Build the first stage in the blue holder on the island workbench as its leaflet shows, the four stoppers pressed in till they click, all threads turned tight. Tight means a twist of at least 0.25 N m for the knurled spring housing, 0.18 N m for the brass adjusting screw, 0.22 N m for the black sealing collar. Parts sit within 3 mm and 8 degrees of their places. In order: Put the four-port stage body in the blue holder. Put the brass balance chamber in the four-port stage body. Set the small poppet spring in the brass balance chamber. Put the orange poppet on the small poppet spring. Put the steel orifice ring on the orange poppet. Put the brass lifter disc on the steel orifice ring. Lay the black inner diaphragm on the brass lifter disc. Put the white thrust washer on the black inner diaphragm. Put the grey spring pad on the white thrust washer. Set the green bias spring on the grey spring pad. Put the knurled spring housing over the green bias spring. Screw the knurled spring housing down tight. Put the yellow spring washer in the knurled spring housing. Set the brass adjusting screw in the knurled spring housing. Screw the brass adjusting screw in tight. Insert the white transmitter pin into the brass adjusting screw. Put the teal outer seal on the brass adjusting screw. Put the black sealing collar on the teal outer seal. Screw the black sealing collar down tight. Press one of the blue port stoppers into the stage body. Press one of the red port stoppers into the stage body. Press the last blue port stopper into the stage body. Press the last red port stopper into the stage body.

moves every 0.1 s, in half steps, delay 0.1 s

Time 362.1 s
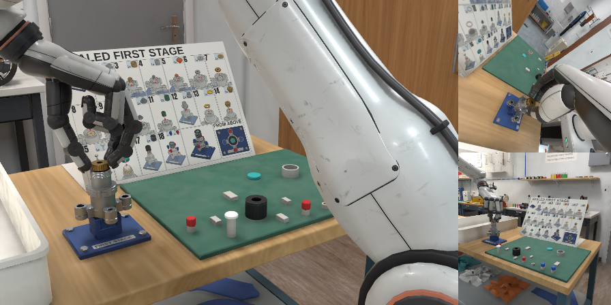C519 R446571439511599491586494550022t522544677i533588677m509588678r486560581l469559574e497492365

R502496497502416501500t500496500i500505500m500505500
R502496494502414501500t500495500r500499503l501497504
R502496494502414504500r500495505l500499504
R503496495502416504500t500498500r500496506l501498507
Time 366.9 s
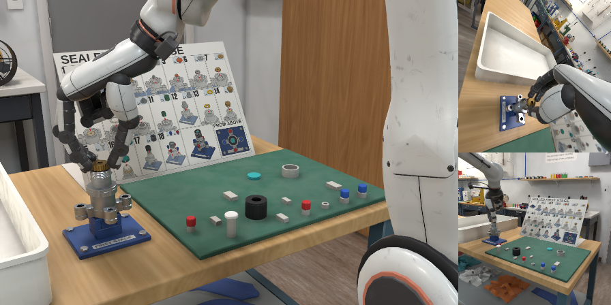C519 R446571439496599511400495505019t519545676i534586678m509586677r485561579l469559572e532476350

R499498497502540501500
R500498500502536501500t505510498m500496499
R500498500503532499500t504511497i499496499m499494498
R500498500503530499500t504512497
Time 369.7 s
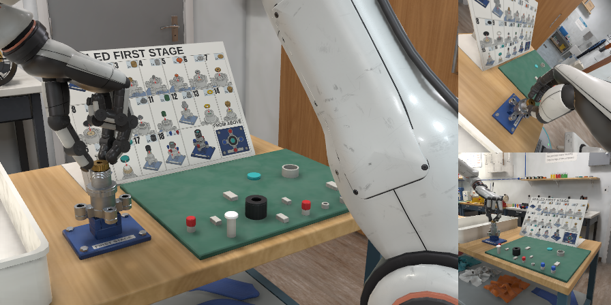C519 R445570439512599496574494567018t521546676i533585678m509585676r486560581l469558574e502487360

R503506502496546499500t502505499i500498499m500501500r500500501
Rt501504499i500499499m500501500r500500499
Rt501503499i500501500
Rt501504499m500499500r500500499
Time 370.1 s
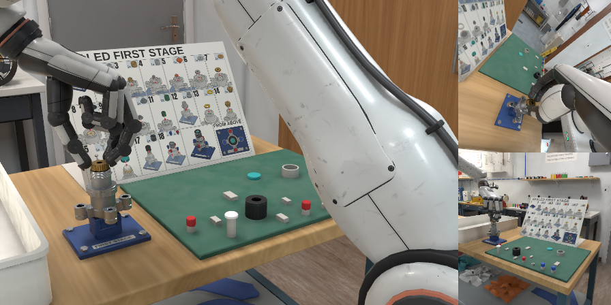C519 R445570439510599491592494538019t522546677i534585678m509586676r486560584l469558576e495495368

R503498499500500500500t501505499i500499500
hold
Rm500498500
Rt501505499
R503498499500500500500
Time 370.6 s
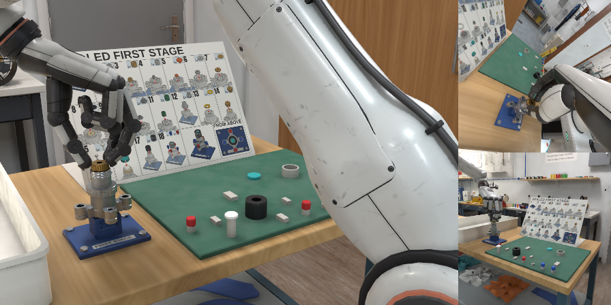C519 R445570439510599492592494538018t522546676i534585678m509586677r486559583l469557576e495495368

Rt501506499m500497499
hold
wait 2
R504502498499494502500t501503499m500498499
R504506498497484501500t500501500i500499500m500499500
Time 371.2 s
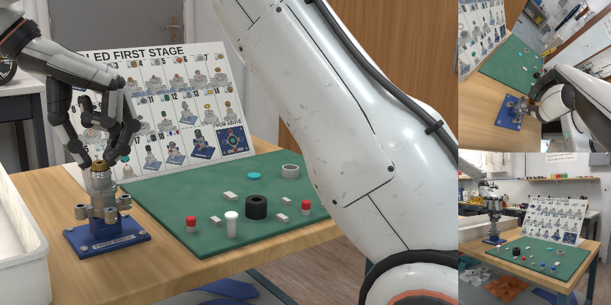C519 R445570439510599492592494540018t522546677i534585678m509585677r486559583l469557576e495494367

R502506497498458499500t500499500i500501500m500501500
R502504497498432499500t499499500i500502500m500503501
R502502494500420500500t499498500i500503500m500504501
R502500494502418501500t499498500i500503500m500504501
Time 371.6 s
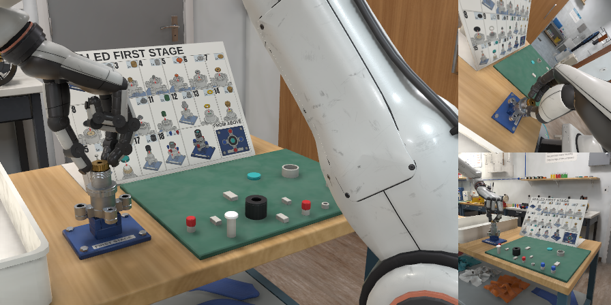C519 R446571439514599494572495570022t522543677i534587678m509587677r486559583l469557576e500489362

R502496494502416504500t500495499i500506500m500506500r500499503l500499502
R503494495502416504500r500498507l500500504
R505496496502416504500t500497500i500504500m500503500l500500505
R503496495501416503500r500499506l500500504
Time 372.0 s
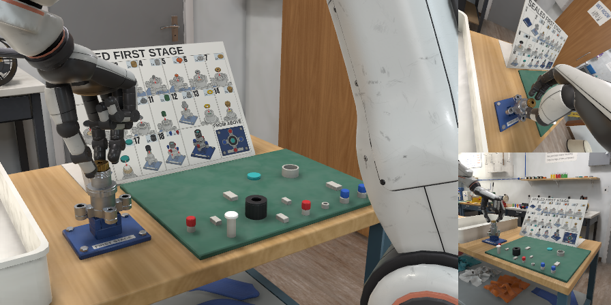C519 R446571439515599502517495598033t522539676i534593678m509593677r486558588l469557579e517479351

R504496493501418503500
R505496496502424504500t500501500r500500503l501500502
R507496497501434506500m500501500l501500502
R506496499499446504500
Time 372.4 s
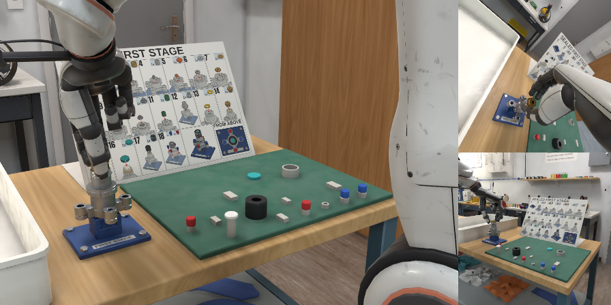C519 R446572438510599510454496589034t522539677i534594678m509594677r486557593l469557583e534474341

R504496501501458503500l500499501
R504496501501464503500
R506498499501468503500l501499501
R504496501501470503500
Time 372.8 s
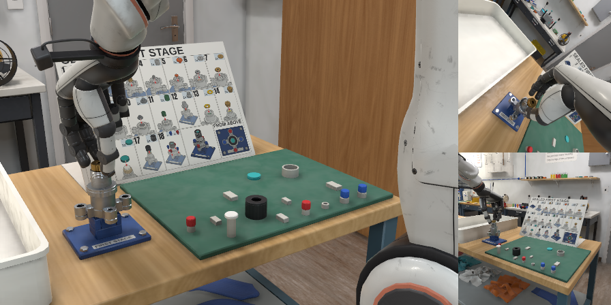C519 R446571438507599512432496573034t522539677i534594678m509594677r486557593l469556584e536474340

R503496502499472502500
R503498502499472502500
R503498499499472502500
R503498499499472502500
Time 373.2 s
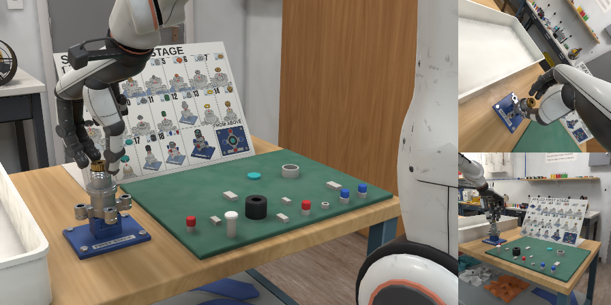C519 R446571438504599513418496557034t522539677i534594678m509594677r486557594l470556584e537474340

R504498501499470502500
R503498499499468502500
R503498499499464502500
R504500501499460502500
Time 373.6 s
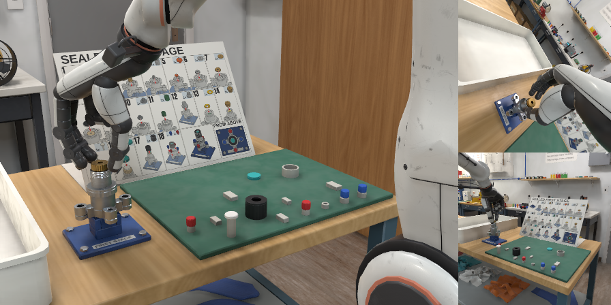C519 R446571438500599514407495536034t522539677i534594678m509594677r486557594l470556584e536474342

R503500502499454502500
R503500502497448501500
R503498502498440499500
R504500501498434499500
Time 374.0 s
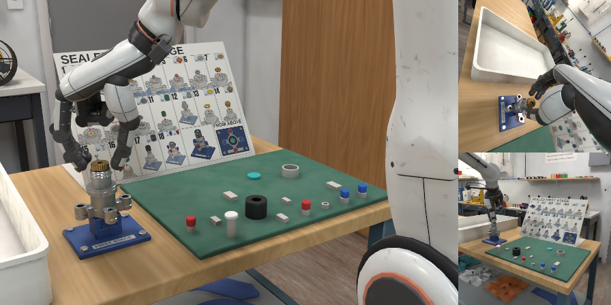C519 R446571439495599513400495500034t522539677i534594678m509594677r486557594l470556584e533475349

R504500501496428499500
R505500503496422499500t500503500i500498500m500498500
R502500504497420498500t500505500i500496500m500496500
R503502502497424498500t500505500i500496500
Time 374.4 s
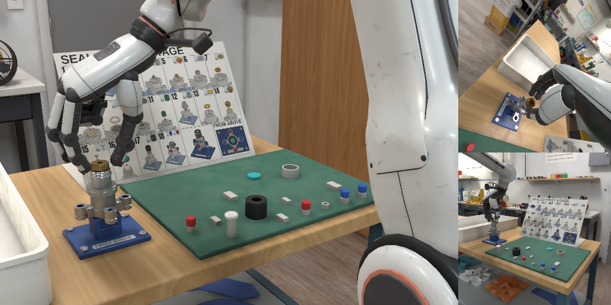C519 R446571439488599509415495447031t522540677i534593678m509593677r486557594l470556584e526480364

R502502501497444498500t500505500i500496500m500496500
R502500501497470498500t499500500i500496500m500496500
R501498498498488496500t500503499i499500500m500499500
Rt500511497i499497499m500498499r500500497l500500497
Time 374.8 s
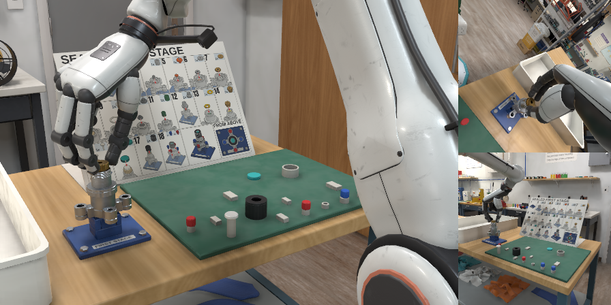C519 R446571439486599504439495421023t522544677i534588678m509588677r486557594l470556584e519487376

Rt501516495i499495498m500496498r500500496l501500496
R502500497498500499500t501513496m500497498r500500496
R502498497t501514496i499494498m500496498r500500496l501501496
Rt502516495i499493498m500495498r500500496
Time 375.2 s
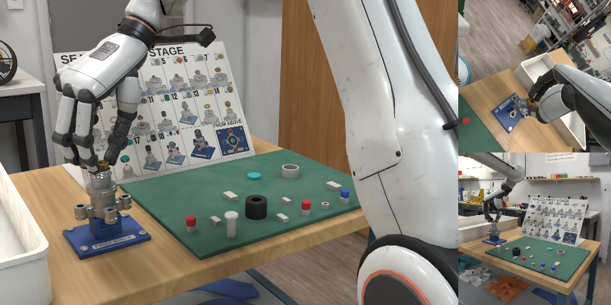C519 R447571439487599503439495421019t521547676i534588677m509587676r486557590l470556581e519488377

R501498498500502500500t503520493i498491497m500493497r500501496l501501497
R499498497500508500500r500501496l500501497
R501498496500518500500t503520494i498489497m499492497r500501496l500501497
R502498494500540500500t503520494r499501496l500501497
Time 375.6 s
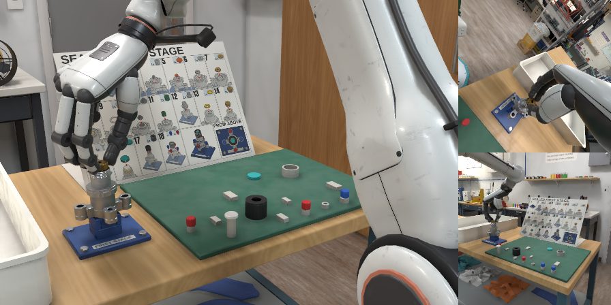C519 R446571439487599504436495423018t521548675i533588677m509587676r486558584l470557576e519488376

R501498496500560500500t504521494r499501497l500501497
R501498496502568501500t505520494r499501497
R501498496502570501500t507519494i499492497m500494498r500502498l500501498
R501498496503568502500t508516495i499493498m500496499l500501499
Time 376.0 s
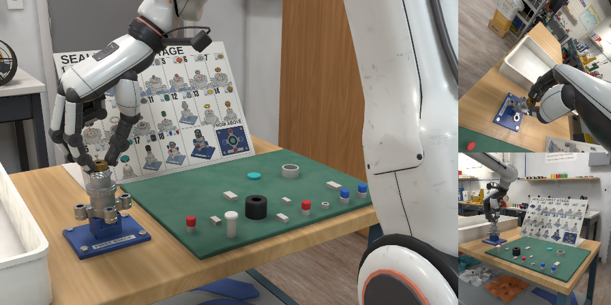C519 R446571439491599508410495457017t517548676i534586677m508586676r486559580l469559573e525481366

R501498496503566502500t508515496i498494498r500502499
R499498497503560502500t509514496i498495498m500497499
R499498497503556502500t510513497
R499500497502550501500t508512497i499495499
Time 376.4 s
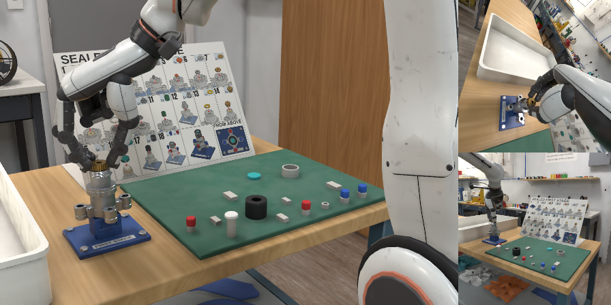C519 R446571439495599511400495502018t518547676i534587677m508586676r486561579l469560572e532476352

R498500496502544501500
R498500499503540499500t509513496i498494498
R498500499503538499500t506513496
R498500499503534499500
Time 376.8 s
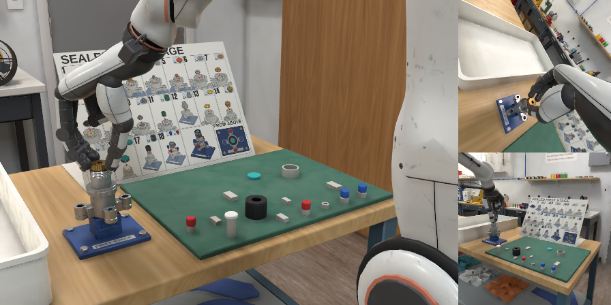C519 R446571438499599512406495533018t521547676i533586677m508587676r486561579l469560572e535475344

R500498500503528499500t506515496
R500498500502520501500t506517495i499494498m500495498
R500498500502514501500t504518495i499493499m500494498
R499498502503510499500
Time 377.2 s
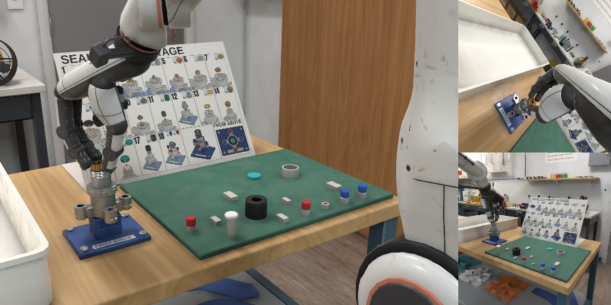C519 R446571438501599513413495550018t522547676i533586677m508587676r486561579l469560572e537474341

R501498503501508498500t504518495i499493498m500493498
R501500503500508500500t504517495i499495498m500494498
R500500500500498500500t504516495
hold
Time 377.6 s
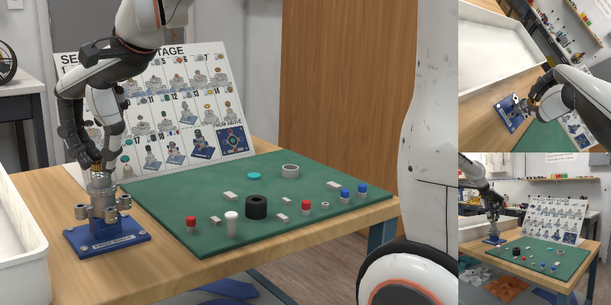C519 R446571438502599513416495554018t522547676i533585677m508587677r486561579l469560572e537474340

hold
hold
hold
R503502502502494501500t502509498i499497499m500497499
R504504505502488501500t500501500i500499500m500499500
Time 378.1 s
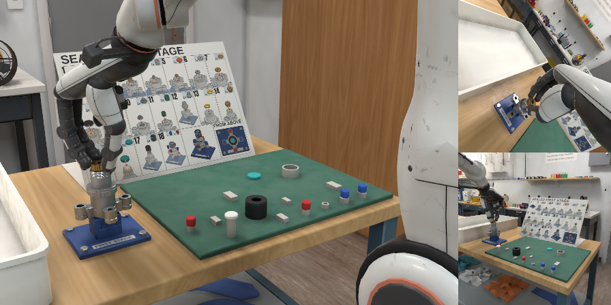C519 R446571438502599513414495551018t522547676i533585677m508587677r486561579l469560572e537474340

R504504505500480500500t500499500i500501500m500501500
R504506505500472500500t500499500i500502500m500502500
R503504502500466500500t499499500i500502500m500503500
R503500502499462502500t499499499i500503500m500503500
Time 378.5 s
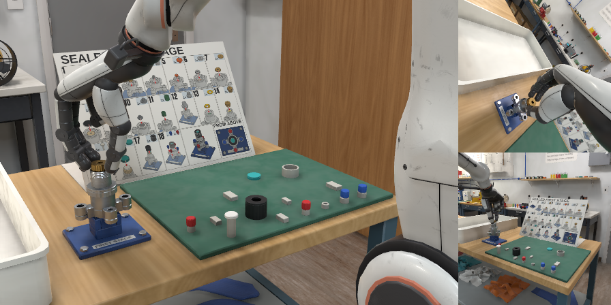C519 R446572439499599514406495532023t523544677i534588677m508589677r486561579l469560572e536475343

R503498502499458502500t499495499i500505500m500504500r500498503l500499502
R503500502500452500500t499500500i500500501m500499501r500496504
R503500502500446500500r500496505l501496504
R504500501497444501500i500498500r500499507l502496505
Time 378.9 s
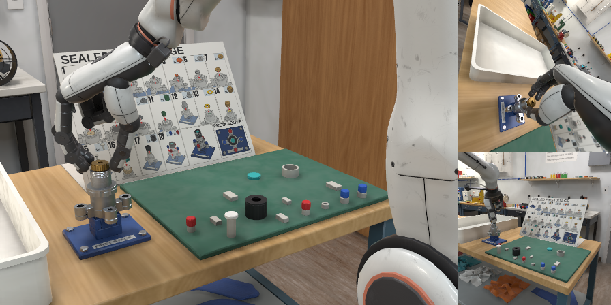C519 R446572439495599514400494503028t522541676i534590678m508590677r486557583l468558574e533475348

R504498501497458501500m501500500r500500506l502497505
R503498502498474499500l501498504
R503498499498488499500m500501500r500500503l500500502
Rr500500503l500500502
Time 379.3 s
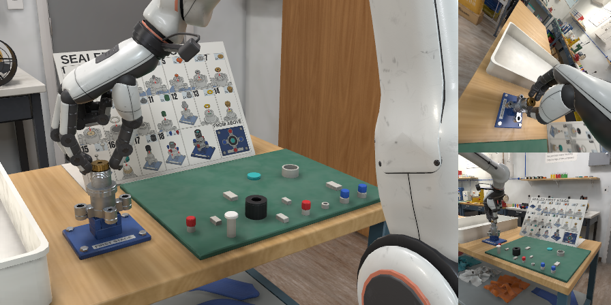C519 R446572439491599512403494475025t522543677i534589678m509589678r486557589l470554580e530478357

hold
Rr500500502l501500502
Rr500500502l501501502
Rt500504500i500497500m500497500l500501503
Rt500505500i500496500m500496500
Rt500505500m500495500
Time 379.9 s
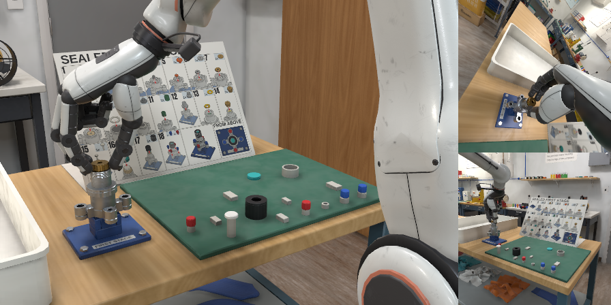C519 R447572439492599511403494475023t522544677i534588678m509588678r486557593l470555584e529478358

Rt500502499i500499500m501500500
Rt501511497i499496499m500496498r500501498l501501498
Rt501520494i498492497m500492496r500500496l501501496
Rt502525492i498489496m499489495r500500496
Rr500500496l501501496
